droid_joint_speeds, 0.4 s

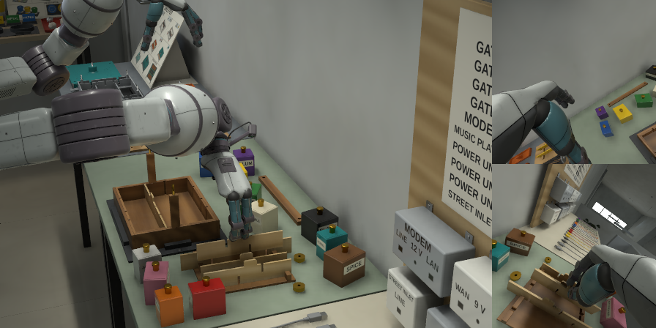R joints 140 35 -119 94 81 -107 145, 777 -287 952, 0 -10 -99, -4 -99 10, 0, tips 21 48 153, 34 68 154, 8 68 155. L joints 110 41 -35 99 56 -110 34, 784 275 1232, 0 0 -100, -100 0 0, 119, tips 22 14 152, 34 -129 154, 9 -130 154. Torso joints 375. Base. Camera 364 -1605 1708, 29 87 -40, 95 -32 -2

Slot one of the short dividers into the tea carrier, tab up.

[0.19, 0.06, 0.03, 0.36, -0.22, 0.16, -0.44, 1.00, 0.000, 0.000, 0.000, 0.000, 0.000, 0.000, 0.000, 0.000, 0.000, -0.01, 0.00, 0.00, 0.00, 0.00, 0.00, 0.00, 0.00, 0.000, 0.000, 0.000, 0.000, 0.000, 0.000, 0.000, 0.000, 0.000, 0.002, 0.000, 0.000, 0.000]
